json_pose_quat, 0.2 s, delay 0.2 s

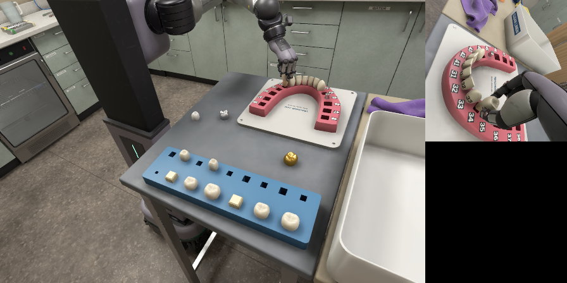R 143 -485 78, 3 4 -100, -54 -84 -5, 9, tips 13 23 104, 13 52 105, 5 38 53, -8 36 47. Base. Camera -553 -708 477, 58 46 -67, 52 -84 -13
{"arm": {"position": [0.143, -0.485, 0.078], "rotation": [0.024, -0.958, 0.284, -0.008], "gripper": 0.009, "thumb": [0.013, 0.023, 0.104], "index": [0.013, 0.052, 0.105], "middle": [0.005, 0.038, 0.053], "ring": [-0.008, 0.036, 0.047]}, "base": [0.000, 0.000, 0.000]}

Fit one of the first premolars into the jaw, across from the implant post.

{"arm": {"position": [0.142, -0.485, 0.060], "gripper": 0.000, "thumb": [0.014, 0.036, 0.101], "index": [0.015, 0.041, 0.101]}}
